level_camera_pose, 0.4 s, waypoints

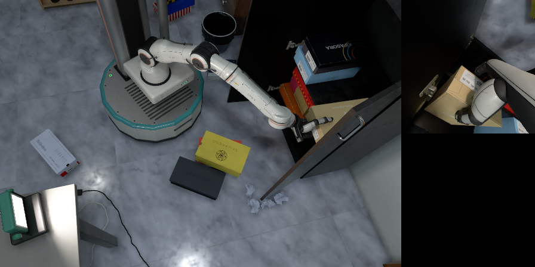R 644 1208 632, 98 0 22, 0 100 -1, 83, tips 21 12 177, 30 116 178, 5 116 178, -17 116 173, -38 127 155. Base. Camera 1747, 4 90 43, 100 -5 0
R661802408598500522500600499083t500500500i500500500m500500500r500500500l500500500 B500500500

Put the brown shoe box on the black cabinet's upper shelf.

R661804408598499522501600500067t501543493i499477497m501486498r500495499l500499500
